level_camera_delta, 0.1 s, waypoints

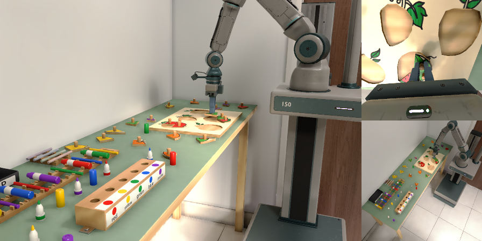R 143 322 1515, -1 100 0, 27 0 96, 11. Base. Camera 369, 0 24 97, 100 -1 0

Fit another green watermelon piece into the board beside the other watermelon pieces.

R500508499500500500489 B500500500
